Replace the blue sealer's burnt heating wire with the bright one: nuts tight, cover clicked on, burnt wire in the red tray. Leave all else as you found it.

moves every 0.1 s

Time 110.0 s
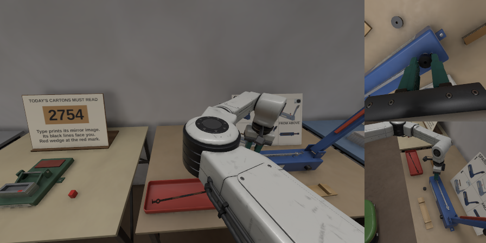C533 R576608344500600500408500539025e512545291

R500500499500519501500e500496500
R500500499500519500500
R499500500500519500500
R499500500500520500500
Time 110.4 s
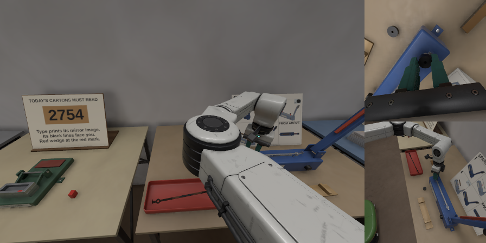C533 R576608344500600500423500564025e512544291

R500500500500520501500
R500500500500519501500
R500500499500519500500e501497501
R500500499500519500500
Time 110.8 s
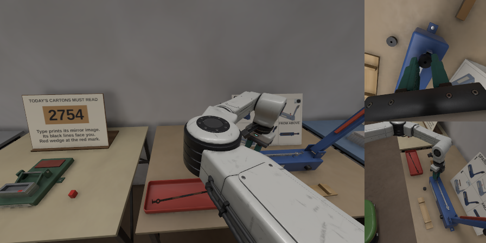C533 R576608344500600500444500583025e513544291

R500500499500519500500
R500500499500519500500
R500500499500519500500
R500500499500519500500
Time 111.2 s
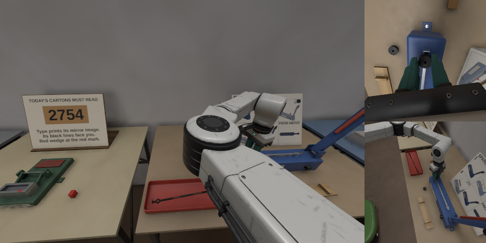C533 R576608344500600500470500595025e512544291

R500500499500522500500e501497501
R500500499500535500500
R500500499500550500500
R500500499500557500500e500499500
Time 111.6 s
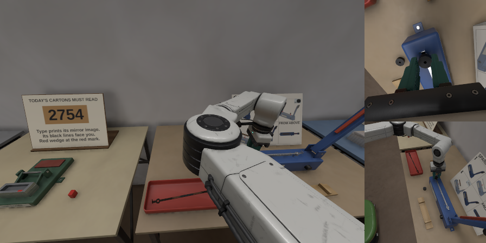C533 R576608344500600500520500598025e512544291

R500500499500556500500
R500500499500543500500
R500500499500528500500
R500500499500521500500e501497501
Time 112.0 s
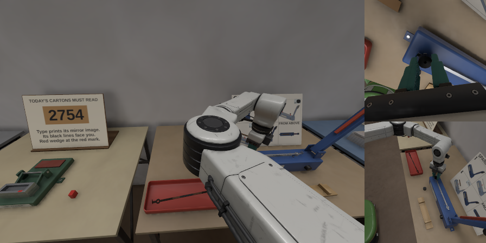C533 R576609344500600500575500567025e512544291

R500500499500519500500
R500500499500519500500
R500500499500522500500
R500500499500535500500
